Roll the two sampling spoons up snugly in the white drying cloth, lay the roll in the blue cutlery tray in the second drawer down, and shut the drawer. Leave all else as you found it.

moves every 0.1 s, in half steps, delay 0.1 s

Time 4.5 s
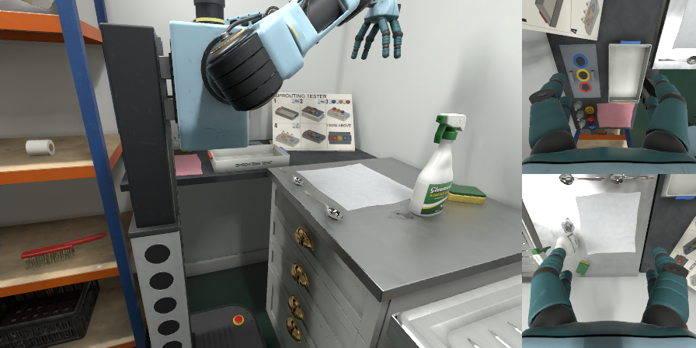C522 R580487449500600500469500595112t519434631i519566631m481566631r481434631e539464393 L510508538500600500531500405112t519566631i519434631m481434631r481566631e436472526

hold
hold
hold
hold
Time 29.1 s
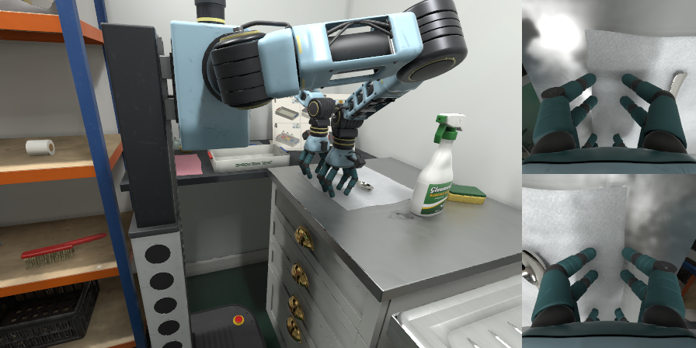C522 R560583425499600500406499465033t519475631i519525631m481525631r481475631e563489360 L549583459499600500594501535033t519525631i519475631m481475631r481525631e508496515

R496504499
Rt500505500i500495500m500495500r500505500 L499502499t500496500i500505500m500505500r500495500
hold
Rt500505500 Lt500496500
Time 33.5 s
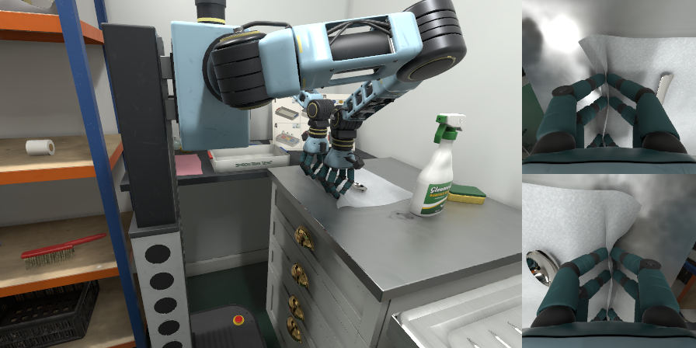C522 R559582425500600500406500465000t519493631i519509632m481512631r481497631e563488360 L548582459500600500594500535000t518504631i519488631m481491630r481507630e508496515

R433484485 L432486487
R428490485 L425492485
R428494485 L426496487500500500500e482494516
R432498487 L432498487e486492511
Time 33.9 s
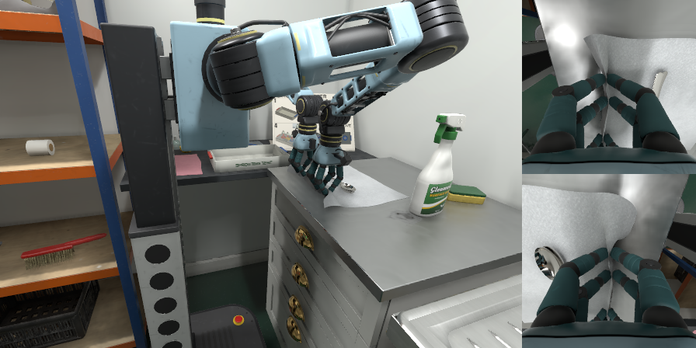C522 R551580424500600500406500465000t519493631i519509632m481512631r481497631e562485360 L540580457500600500594500535000t518504631i519488631m481491630r481507630e504494518

R452498489 L453498491
R470500493 L472498495
hold
hold
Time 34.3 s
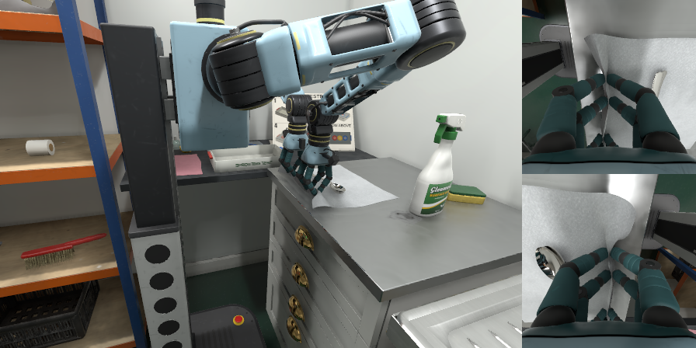C522 R542580423500600500406500465000t519493631i519509632m481512631r481497631e561483361 L531580456501600500594500535000t518504631i519488631m481491630r481507630e503493519

hold
hold
hold
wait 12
R501470499 L499472499
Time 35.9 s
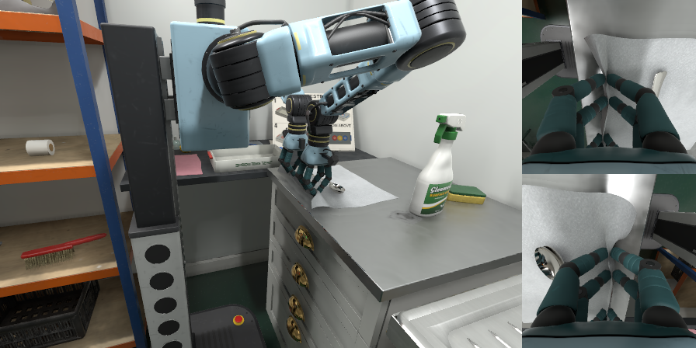C522 R542580422500600500406500465000t519493631i519509632m481512631r481497631e561484361 L531580456500600500594500535000t518504631i519488631m481491630r481507630e503493519

R507446501 L503446500
R526432508 L521434507
R545440516 L541440515
R565456525 L564456523
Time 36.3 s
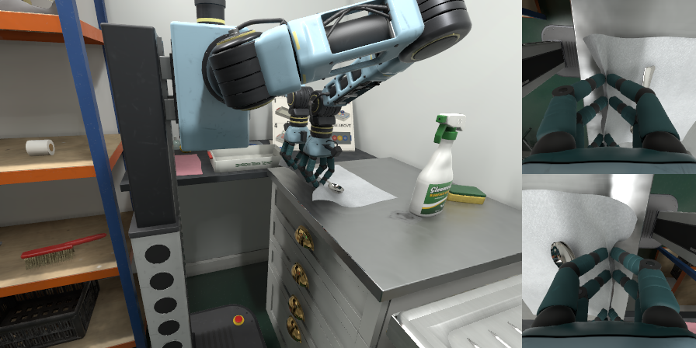C522 R543574423500600500406500465000t519493631i519509632m481512631r481497631e561481359 L532574456500600500594500535000t518504631i519488631m481491630r481507630e501490520

R578472529 L575470529
R580488530 L580488530e513498490
R575504529 L575504529e517506489
R565520525 L565520525e522510483
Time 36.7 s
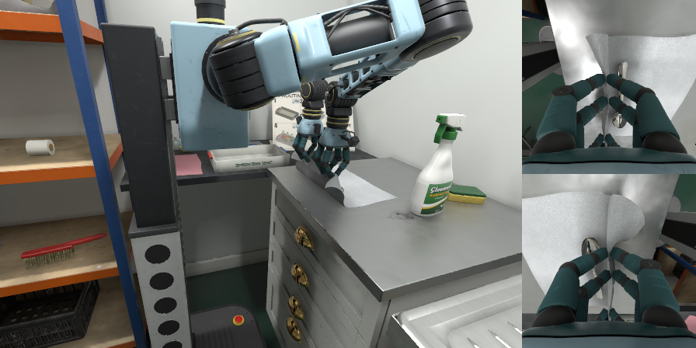C522 R554568427499600500406499465000t519493631i519509632m481512631r481497631e561481358 L542568460500600500594500535000t518504631i519488631m481491630r481507630e501489520

R555534521 L555534521
R550542518 L548542519
R544544515t500513494i500479489m500481491r500517490 L544542518m500516492r500485492
R531532511t500508496i500485492m500486494r500511493 L530530512t500493496i500515494m500511495r500490495
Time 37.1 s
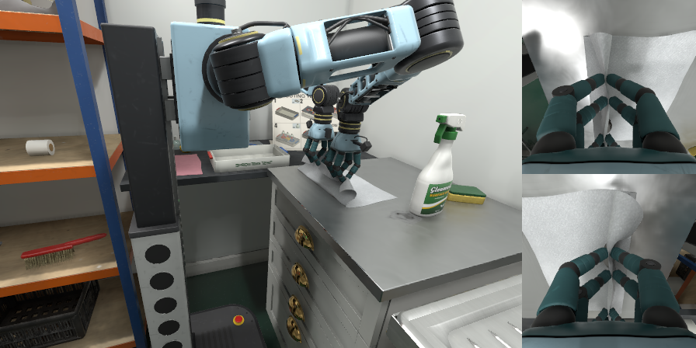C522 R565573431499600499406499465000t519493631i519509632m481512631r481497631e562485361 L553573464499600500594501535000t518504631i519488631m481491630r481507630e505491517

R517518505t500499499i500497497m500495498r500498498 L516518507t500503499i500505498m500501499r500500499
Rt500493500i500505499m500502500r500490500 Lt500511500i500498500m500495501r500507501
Rt500492501i500507500m500504501r500489501 Lt500511500i500496500m500493501r500508501
Rt500492501i500508500m500505501r500489501 Lt500510501i500495501m500493502r500508502
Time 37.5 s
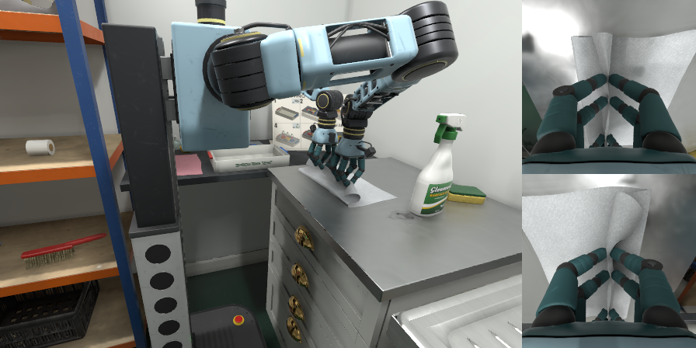C522 R568577432500600500406499465004t519489631i519510630m481511630r481492630e562488363 L557577466500600500594500535004t518509631i519489630m481490630r481510630e506493516

Rt500497500i500504500r500495500 Lt500504500m500496501r500504501
Ri500501500m500501500r500498500 Lt500501500i500499500
Lt500499500
hold
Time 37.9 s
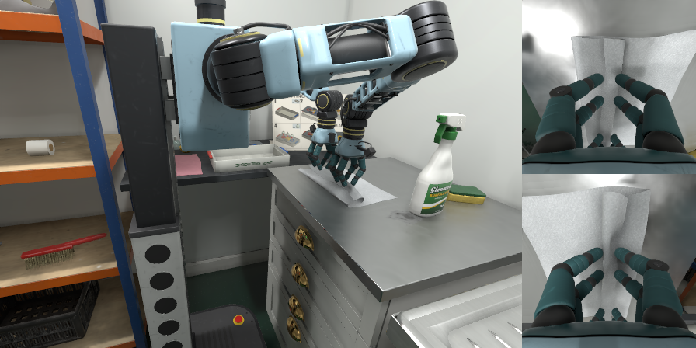C522 R568577432500600500406500465015t519484631i519515631m481515631r481484631e562488363 L557577466500600500594500535015t518516631i519485631m481485631r481515631e506493516

hold
L499498499
hold
R503496500t500490500i500510500m500510500r500491500 L504494501t500510500i500490500m500490500r500510500
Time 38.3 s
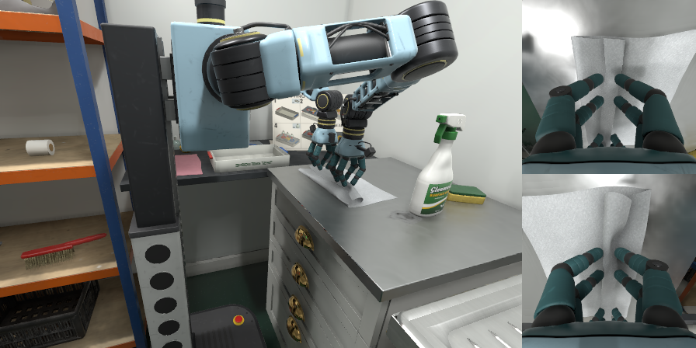C522 R568577432500600500406500465014t519485631i519515631m481515631r481484631e562488363 L557577466500600500594500535014t518515631i519485631m481485631r481515631e506493516

R517486505 L517484505
R535474512 L535472512
R560462522 L558462521
R580466530r500498500 L580466530
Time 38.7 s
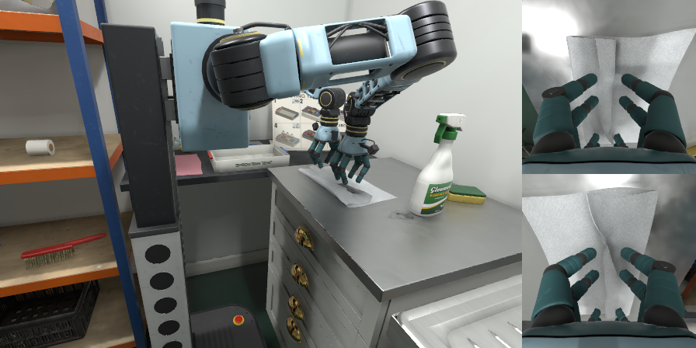C522 R572574434500600500406500465032t519475631i519524631m481524631r481476631e562488364 L560574467500600500594500535032t518524631i519476631m481476631r481524631e507493516

R602488538 L602488538e541514459
R611516541 L609516543e549528447
R602540538 L602540538e547538443
R578548529 L580546530
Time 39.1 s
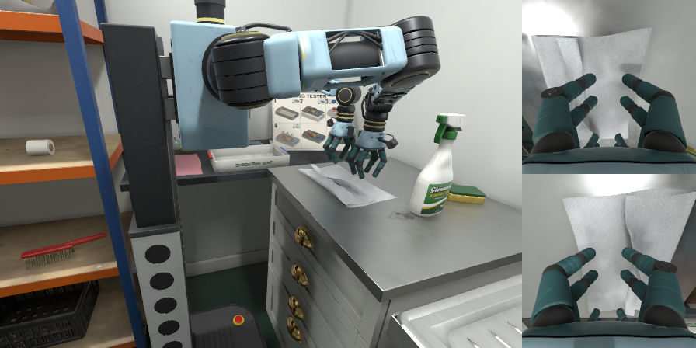C522 R585572439499600500406499465034t519475631i519525631m481525631r481475631e562492370 L573572472499600500594501535034t518525631i519475631m481475631r481525631e511494511

R545536516 L548534519
hold
hold
hold
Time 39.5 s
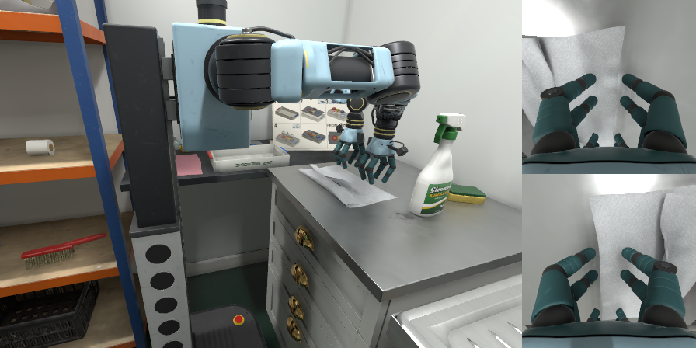C522 R595578442499600500406499465034t519475631i519525631m481525631r481475631e560500378 L584578476499600499594501535034t518525631i519475631m481475631r481525631e516500505

L499500499
hold
hold
hold
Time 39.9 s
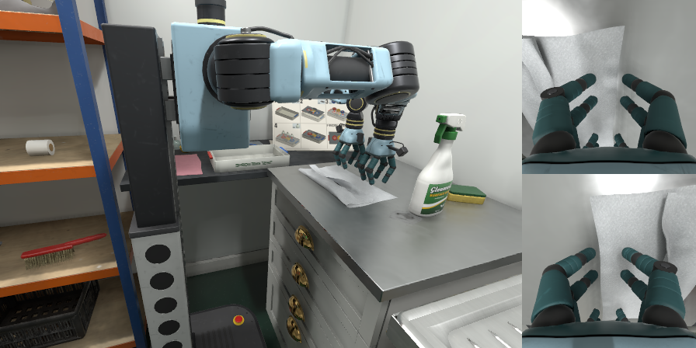C522 R595578442500600500406500465034t519475631i519525631m481525631r481475631e560500378 L584578476500600500594500535034t518525631i519475631m481475631r481525631e516500504

hold
R487510496 L486510494
R479524493 L479524490
R479532493 L479534490
R484532493 L484532493
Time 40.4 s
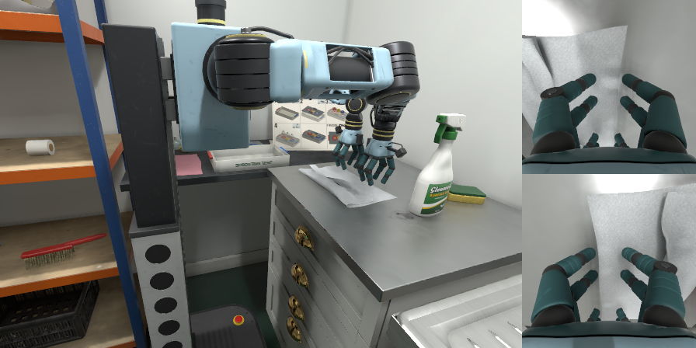C522 R594580442500600500406500465034t519475631i519525631m481525631r481475631e560500378 L583580475500600500594500535034t518525631i519475631m481475631r481525631e516500505

R493522496 L491524497
hold
hold
Rt500504500i500495500m500495500r500505500 Lt500495500i500504500m500505500r500495500
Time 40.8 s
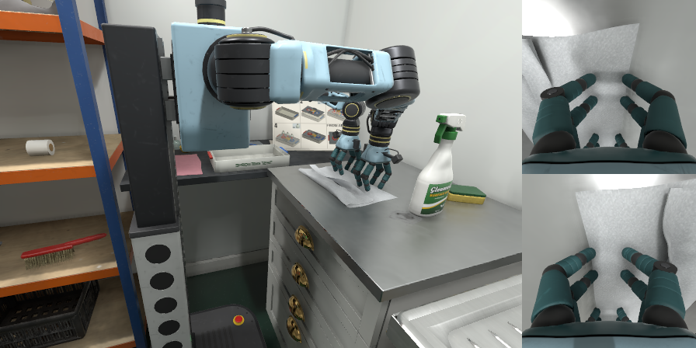C522 R593584442500600500406500465034t519475631i519525631m481525631r481475631e560502377 L581584475500600500594500535033t518525631i519475631m481475631r481525631e516502505

hold
Rt500504500m500495500 Li500504500m500505500
Rt500504500i500495500m500495500r500505500 Lt500495500i500504500m500505500r500495500
Rt500504500i500495500m500495500r500505500 Lt500496500i500504500m500505500r500495500
